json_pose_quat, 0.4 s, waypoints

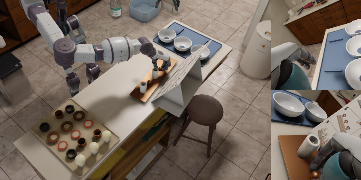R 710 287 43, 0 0 -100, 46 89 0, 19, tips 21 37 153, 33 76 155, 9 77 155. L 382 612 194, 0 0 -100, -70 -71 0, 119, tips 22 14 152, 34 -130 153, 9 -130 155. Camera 1558 -551 1267, -50 38 -78, 60 80 0
{"right": {"position": [0.710, 0.287, 0.043], "rotation": [0.001, 0.238, 0.971, -0.002], "gripper": 0.019, "thumb": [0.021, 0.037, 0.153], "index": [0.033, 0.076, 0.155], "middle": [0.009, 0.077, 0.155]}, "left": {"position": [0.382, 0.612, 0.194], "rotation": [0.001, 0.925, -0.380, 0.003], "gripper": 0.119, "thumb": [0.022, 0.014, 0.152], "index": [0.034, -0.130, 0.153], "middle": [0.009, -0.130, 0.155]}}

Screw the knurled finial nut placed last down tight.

{"right": {"position": [0.710, 0.288, 0.043], "rotation": [-0.006, 0.457, 0.889, -0.002], "gripper": 0.001, "thumb": [0.023, 0.053, 0.148], "index": [0.033, 0.069, 0.152], "middle": [0.009, 0.071, 0.151]}, "left": {"index": [0.033, -0.130, 0.153]}}
